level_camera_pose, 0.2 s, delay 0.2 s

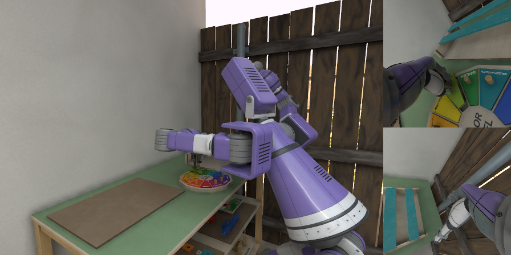R 350 33 1416, 0 100 0, -21 0 98, 96, tips 15 -12 123, 21 106 124, 4 106 125, -13 107 122. L 26 415 1225, -11 99 9, 26 12 -96, 7, tips 15 -36 125, 24 -58 125, 6 -59 126, -10 -41 63. Base. Camera 469, 0 14 99, 100 2 0
R588508604500600500479500598096t500500500i500500500m500500500r500500500 L507604556489599509526512404007t500500500i500500500m500500500r500500500 B500500500

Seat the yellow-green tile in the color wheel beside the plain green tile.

R587508604 L507605555489599509527512404000t500497499i499500500m500502499r500501500
